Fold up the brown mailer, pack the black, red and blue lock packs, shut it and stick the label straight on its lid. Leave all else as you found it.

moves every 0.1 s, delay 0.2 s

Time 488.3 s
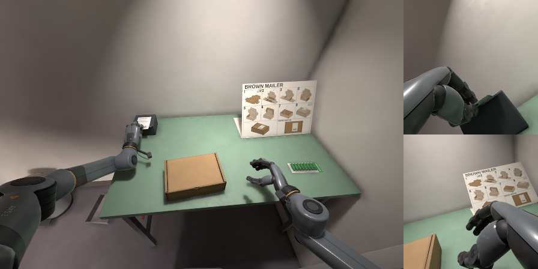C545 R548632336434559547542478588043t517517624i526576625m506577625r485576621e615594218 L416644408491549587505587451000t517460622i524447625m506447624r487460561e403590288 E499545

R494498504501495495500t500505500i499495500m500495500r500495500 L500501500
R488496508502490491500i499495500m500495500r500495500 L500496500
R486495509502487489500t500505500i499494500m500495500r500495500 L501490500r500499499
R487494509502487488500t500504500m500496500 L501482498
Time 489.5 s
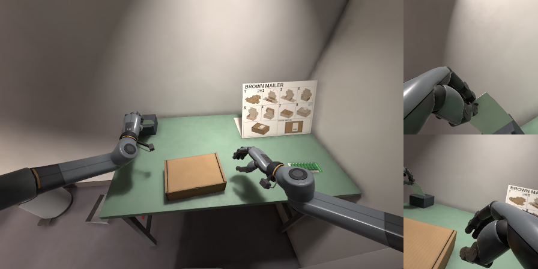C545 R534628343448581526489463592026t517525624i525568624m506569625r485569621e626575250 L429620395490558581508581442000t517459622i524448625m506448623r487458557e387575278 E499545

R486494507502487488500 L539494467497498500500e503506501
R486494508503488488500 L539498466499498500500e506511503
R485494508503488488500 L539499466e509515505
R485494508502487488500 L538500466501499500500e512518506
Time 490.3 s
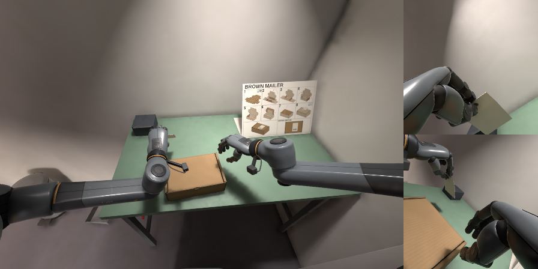C545 R522624349472595517442470576026t517525624i525568624m506569625r485569621e620555276 L463616365486563576511578438000t517459622i524448625m506448623r487458557e390582279 E499545

R492496504502493493500 L538505465505499501500
L536508465509499502500
L531512468513499503500
L526516472516500503500e528530492
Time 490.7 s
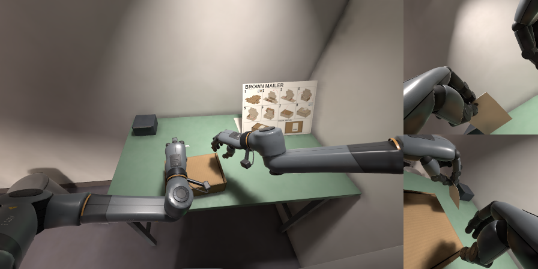C545 R518623351483597517429476566026t517525624i525568624m506569625r485569621e615546285 L480617349484558580512581443000t517459622i524448625m506448623r487458557e401594282 E499545

L522518475518501503500e525532483
L519517477517501503500e523529480
L512511486510500502500e514517487
Lt504479490
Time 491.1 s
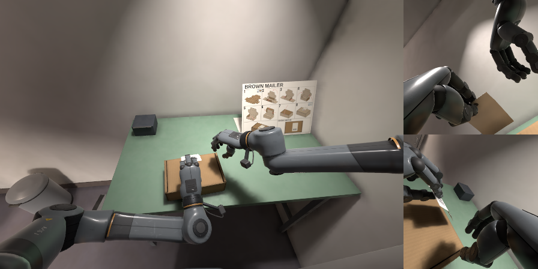C545 R517623351482597517429476567026t517525624i525568624m506569625r485569621e614546286 L490623338481536591508593464000t517459622i524448625m506448623r487458557e413607279 E499545

hold
hold
hold
hold
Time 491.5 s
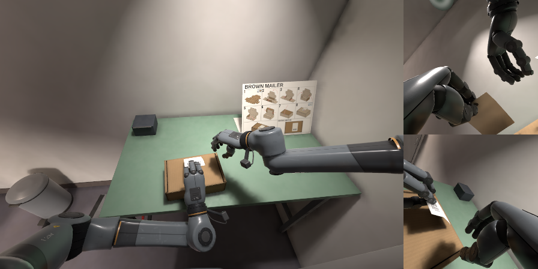C545 R517623351482597517429476567026t517525624i525568624m506569625r485569621e614546286 L492625336480531593506595470000t517459622i524448625m506448623r487458557e417612276 E499545

L500499499
hold
hold
hold
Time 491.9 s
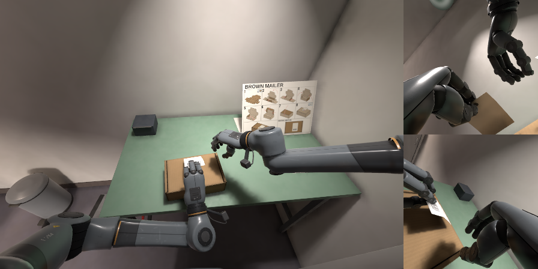C545 R517623351482597517429476567026t517525624i525568624m506569625r485569621e614546286 L492624336480531593507595470000t517459622i524448625m506448623r487458557e417612276 E499545

L499505502500501500500
L497511503e498504493
L498512502e500507489
R497500499 L500511500e502507490
R483504496498500498500 L501511497498500500500
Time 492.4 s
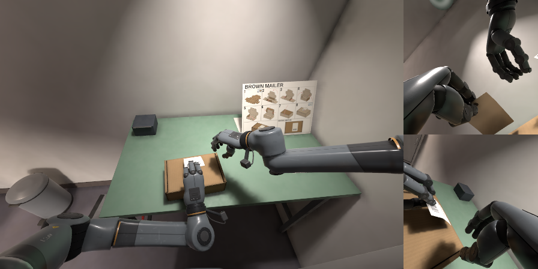C545 R517623351482597517429476567026t517525624i525568624m506569625r485569621e614546286 L492627336481531593506595470000t517459622i524448625m506448623r487458557e417612275 E499545

R468509493495500495500 L501511496496500499500
R460510492494500494500e467493535 L500511495495500499500
R459510491494500494500 L499511494494500499500
R460511490495500494500 L501510494493500498500
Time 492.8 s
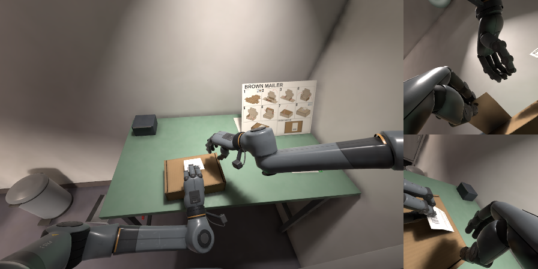C545 R510625350486598513429481567026t517525624i525568624m506569625r485569621e609546292 L492632336481534592507594467000t517459622i524448625m506448623r487458557e417615272 E499545

R464514490495500494500 L502510494493500498500
R473522493496500496500 L502509495494500499500
R483529496498500497500 L501507497495500500500
R492526498e487519507
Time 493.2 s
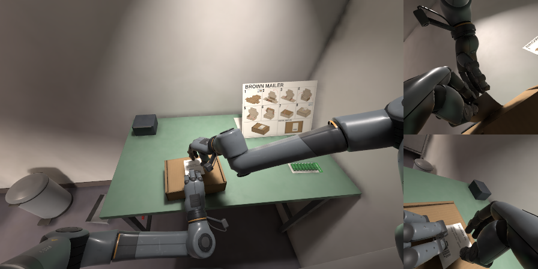C545 R494630345495600504427493568026t517525624i525568624m506569625r485569621e593545305 L493637333482543588509590458000t517459622i524448625m506448623r487458557e418616269 E499545

R498517499e496512504 L500501499
R500511499
R501509499
R501508500
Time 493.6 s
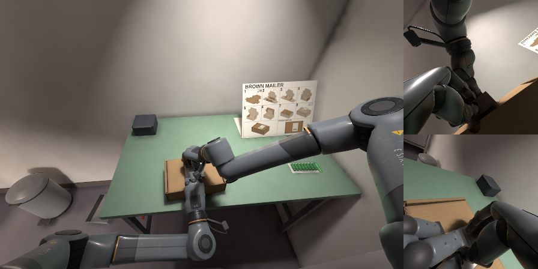C545 R489640343498600502427497569027t517525624i525568624m506569625r485569621e587551309 L493639332482547586509588454000t517459622i524449625m506448623r487458557e418617267 E499545

R501509500
R501510500
hold
Rt500502500
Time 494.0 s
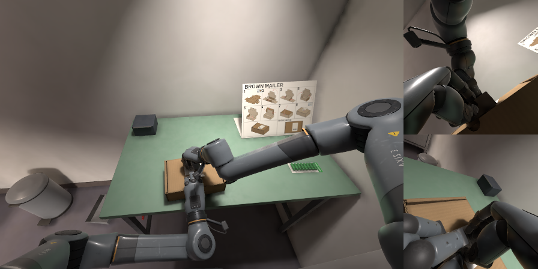C545 R489641344498600502427497568027t517524624i525568624m506569625r485569621e586552310 L492640332482547586509588454000t517460622i524449624m506448623r487458557e418617268 E499545

hold
Lt503484493i499512494m500509495
Rt500503500 L501496500t501494498i500504498m500503498
L501495500t500501500i500499500m500499500
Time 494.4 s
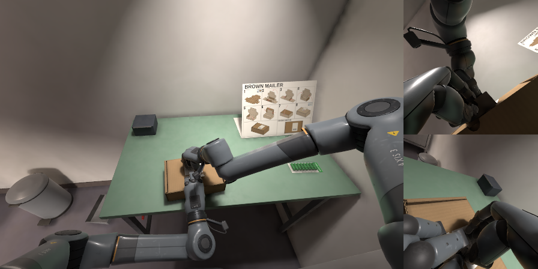C545 R489641344498600502427497568028t517524624i525568624m506569625r485569621e586552310 L492640332482547586509588454000t517460622i524449624m506448623r487458557e418617268 E499545

L501495499t500501500i500498500m500498500
L500496500t500500499i500497500m500497500
L500496500t500499499i500496501m500497500
Rt501503500 L500496499t500502499i501490501m500493500r500501502
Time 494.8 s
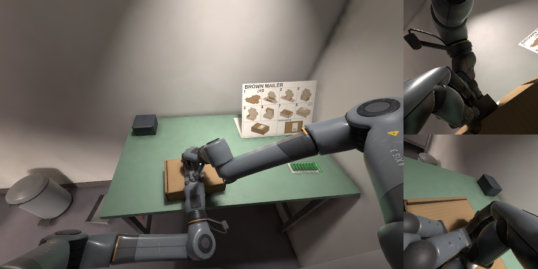C545 R489641344498600502427497568027t516524624i525568624m506569625r485569621e586552310 L493639332482547586509588454001t516465623i524449624m506447623r487458557e418617268 E499545

L501497498t500507500i502481502m500489501r500501505
Rt501504500 L501497496t501507499i502480501r500502506
L501498495t501505499i502481501m500494501r500501506
Rt501504499 L502498495t500501499i502483502r500501505
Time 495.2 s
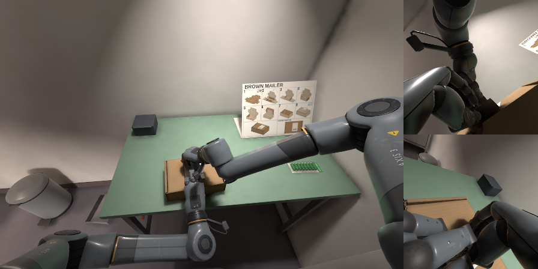C545 R489641344498600502427497568027t516524624i525568624m506568625r485569621e586552310 L493638332482547586509588454017t517474624i524443623m506438624r487459560e417617268 E499545

Rt501505499 L503498493i501484502r500500503
L503497492r500500502
R502509499 L503498492t499499499i501490502
L503499492t500498499e500503492
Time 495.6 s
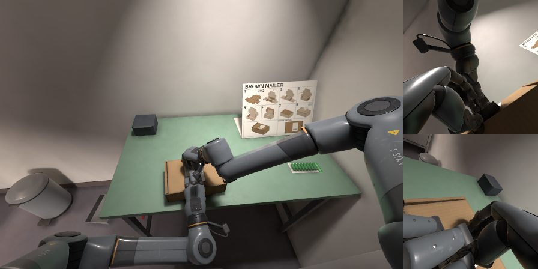C545 R489641344498600501427498568024t517527623i525568624m506567624r485569621e586551310 L493637329482546587509589455029t517478623i526430623m506434624r487460566e418617267 E499545

L503498489499501499500t500497499i500495502e500504488
Ri500501501 L503498487t500496499i500498501e500505488
Rt499501501m500502501 L504497486i500503500
L504497485t500495499i499508499
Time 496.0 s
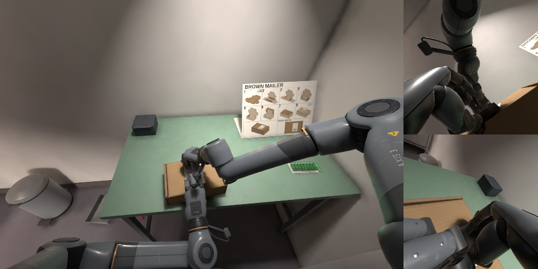C545 R489642343498600502427497568025t519526623i525568624m506567624r485569621e586552310 L494637326482547587509588454033t517478623i526424625m506434624r487460567e418618264 E499545

Rt497502500 L505496482i499508499e502505486
R504510503501501500500t495504499 L505495480t500495500i499506500e502507479
Rm500501500 L502498490i500503500e501505486
Rt495502499i500499499
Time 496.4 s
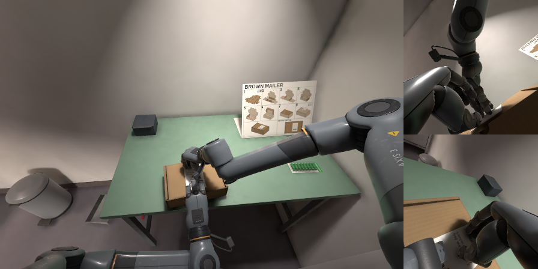C545 R488641344498600502427497568027t520525624i525569625m506569625r485569621e586552310 L495636320483547587509588454025t517474623i525432625m506434624r487460567e418620260 E499545

Rt495502500
R503510503t495502500
Rt495502500m500499500
Rt495501500
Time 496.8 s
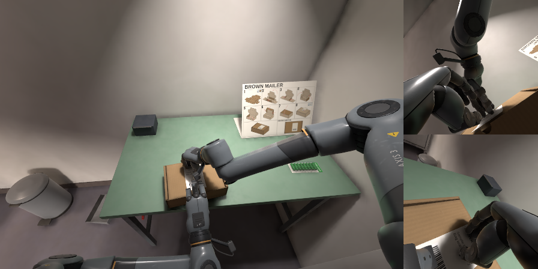C545 R488641343497600502427497569026t518526623i525568624m506569625r485569621e586553310 L496635318483547587509588454022t517473623i525433625m506434624r487460567e418621257 E499545

L500502503
Rt495501500 L500503505
hold
hold
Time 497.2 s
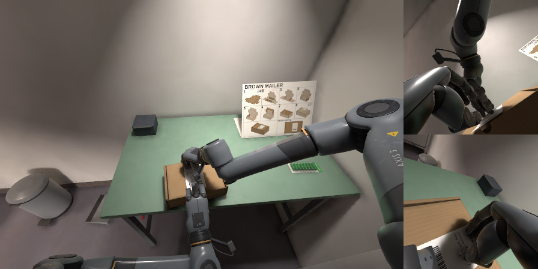C545 R488641343498600502427497569026t517526624i525568624m506568625r485569621e586552311 L496636318483547587509588454022t517473623i525433625m506434624r487460567e418621257 E499545

Rt495500500 L498499501
L486493494498503500500
R504509504 L472487488495507500500
R504506504 L459486492493510500500
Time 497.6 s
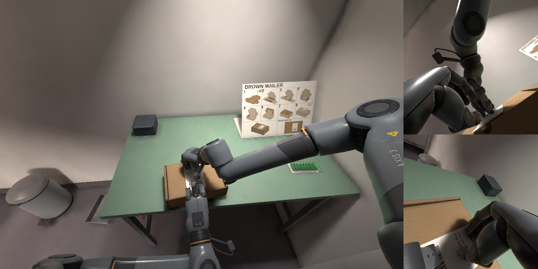C545 R488641343498600502427497569025t517526624i525568624m506568624r485569621e586552311 L495635318483547587509588454022t517473623i525433625m506434624r487460567e418621257 E499545

R504501503 L452487499493511500500e437451496
R504493496t496499500 L451492504493512500500e440439497
R505487486t498498500 L451498506493512500500e448432494
R505488473501498501500t503499500 L449505506493511500500e456427491
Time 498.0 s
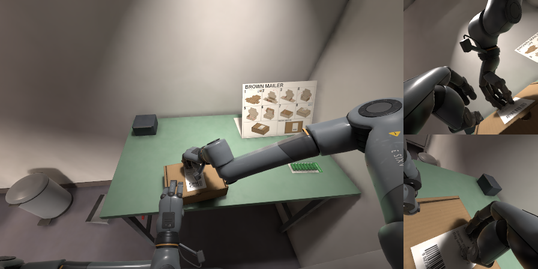C545 R490641343498600502428497569025t513527623i525568624m506568625r485569621e587552309 L477629314497556583501583444022t517473623i525433625m506434624r487460567e395607253 E499545

R505494465500496500500t504499500 L445509508493511500500e469425491
R505504471500497500500 L440505509493511500500
R503513483 L440498508494510500500
R502515492 L462497505496506500500
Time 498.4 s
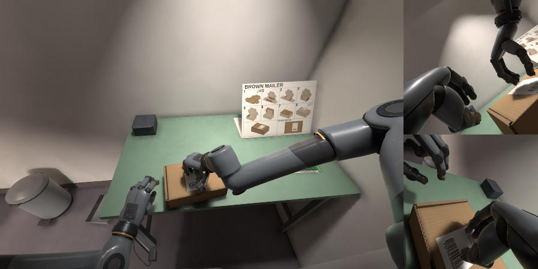C545 R492637331497600503425496566026t516525623i525568624m506568625r485569621e592550307 L455632317512565575490576436022t517473623i525433625m506434624r487460567e376575250 E499545

R501512498 L487499502498502500500
R500508500
R500507500
R500507503
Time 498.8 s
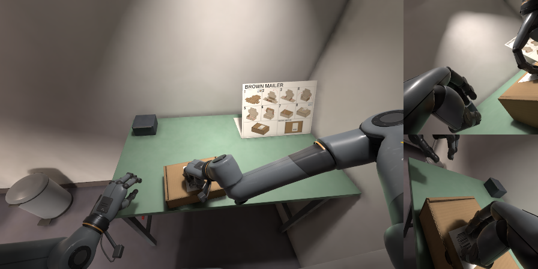C545 R492642328497600503425496566027t516525623i525568624m506568625r485569621e593555306 L442631318518568571485573433022t517473623i525433625m506434624r487460567e372553245 E499545

R499507507t502500501
R499507512
R498507517t501505500m500499500e493501504
R498508520t499506499m500501500
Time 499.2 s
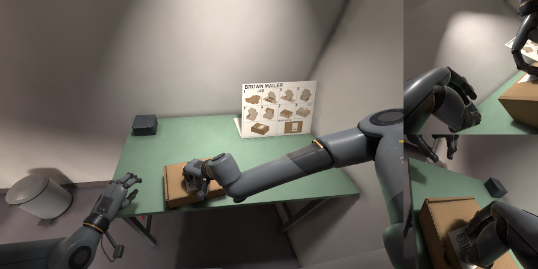C545 R491642330497600502425497566030t517521624i525568624m506568625r485569621e592555307 L442631318518568571485573433022t517473623i525433625m506434624r487460567e372554245 E499545

R498508520t497509498m500501500
R499507516t497510498
R500505512t496512498
R501499508t497512498
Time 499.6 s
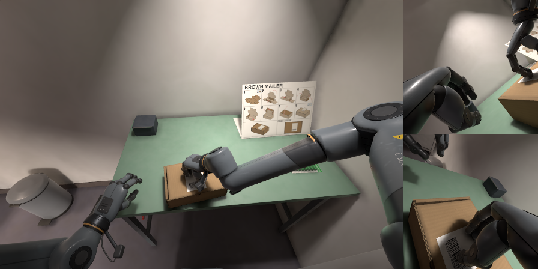C545 R490642336498600501425498566033t519518624i525568624m506568624r485569621e589553309 L442631318518568571485573434022t517473623i525433625m506434624r487460567e372554246 E499545

R502490505t498510499
R507474503t500502500
R515463502t501496501
R525465502502500500500t501495501m500499500e523467482
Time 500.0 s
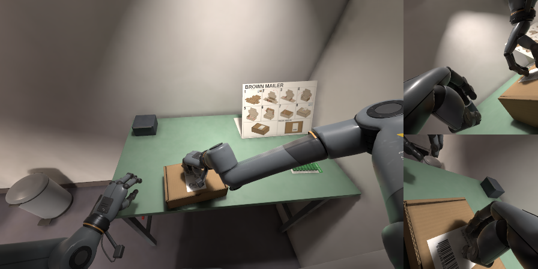C545 R491639337497600502425497566021t516531622i525568624m506569624r485569621e590552307 L442631318518568571485573433022t517473623i525433625m506434624r487460567e373554244 E499545

R534472503503500500500t501496501e527473476
R540482505503500501500e531483471
R543488506504500501500e531490468
R545491506505500501500
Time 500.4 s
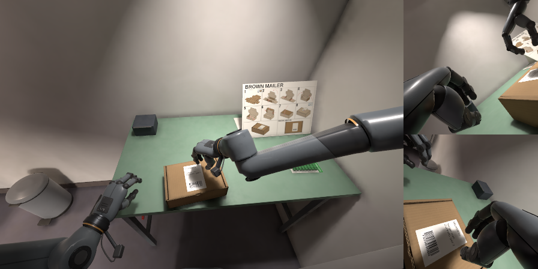C545 R503625339497600506425494566025t517526623i525568624m506568624r485569621e599539300 L442631318518568571485573433022t517473623i525433625m506434624r487460567e373554245 E499545

R545491506504500501500
R545492505504500500500
R541492505504500500500
R525496503502500500500
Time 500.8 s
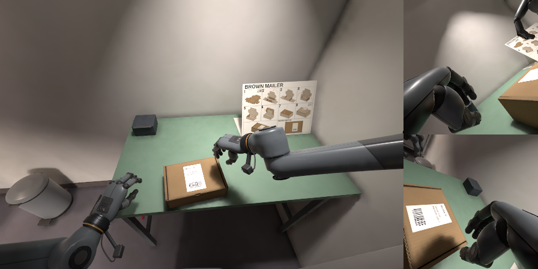C545 R522620342495599513425488566026t517525624i525568624m506568624r485569621e613536285 L442631318518568571485573433022t517473623i525433625m506434624r487460567e372554244 E499545

R508499502
R500501501500500500500
hold
hold
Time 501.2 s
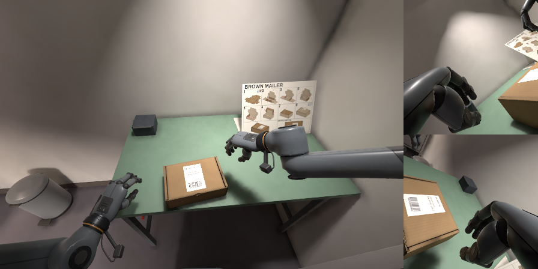C545 R531619344494599516425485565026t517525624i525568624m506568624r485569621e618534275 L442631318517568571485573433022t517473623i525433625m506434624r487460567e372554245 E499545

hold
hold
L500500499
L501499498
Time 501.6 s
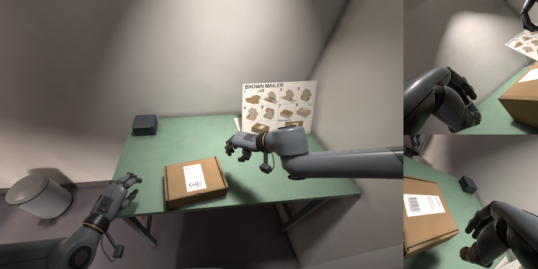C545 R531619344494599516425485565026t517525624i525568624m506568624r485569621e618535275 L442631318518568571485573433022t517473623i525433625m506434624r487460567e372554245 E499545

hold
hold
hold
hold
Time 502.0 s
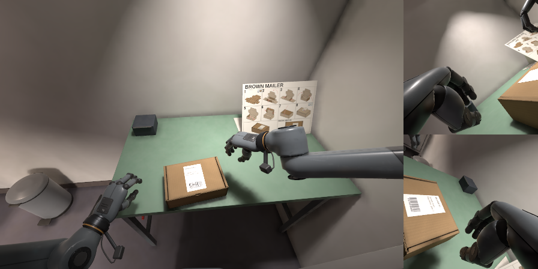C545 R531619343494599516425485565026t517525624i525568624m506568624r485569621e618535275 L442631318518568571485573433022t517473623i525433625m506434624r487460567e373553244 E499545

hold
hold
hold
hold
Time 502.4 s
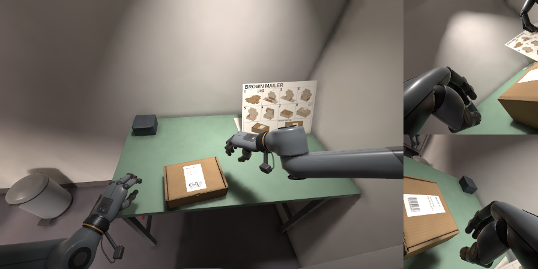C545 R531619343494599516425485565026t517525624i525568624m506568624r485569621e618535275 L442631318518568571485573433022t517473623i525433625m506434624r487460567e372553244 E499545

hold
hold
hold
hold
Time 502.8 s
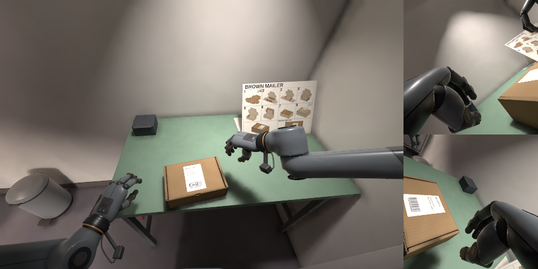C545 R531619343494599516425485565026t517525624i525568624m506568624r485569621e618535275 L442631318518568571485573433022t517473623i525433625m506434624r487460567e372553244 E499545

done
